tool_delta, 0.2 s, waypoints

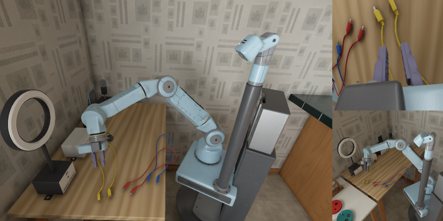R -234 530 487, 18 86 -47, -98 14 -12, 20. Base. Camera 631, 2 49 87, 100 -5 0

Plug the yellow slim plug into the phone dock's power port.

R520527525502504462500 B500500500
